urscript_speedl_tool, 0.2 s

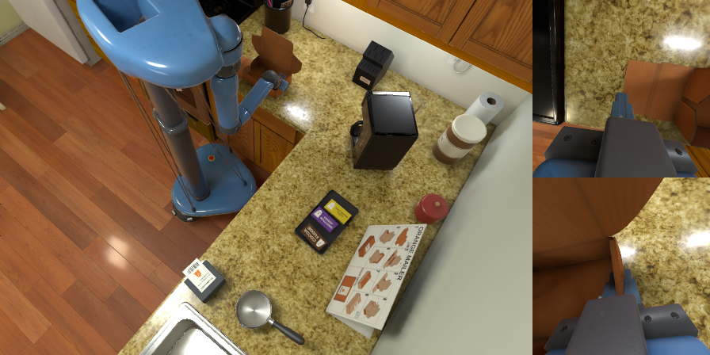R 125 1427 1256, 38 78 49, 79 0 -61, 13. L -180 1383 1459, 5 98 19, 78 8 -62, 0. Base. Camera 1458, 2 90 44, 100 -2 0

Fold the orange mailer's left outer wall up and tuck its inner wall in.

speedl(in_tool([0.000, 0.000, 0.000, 0.00, 0.00, 0.00]), a=5) # right
rq_move(255) # right
speedl(in_tool([0.018, -0.035, 0.117, 0.22, -0.43, 0.12]), a=5) # left
rq_move(255) # left
set_base([0.000, 0.000, 0.00])
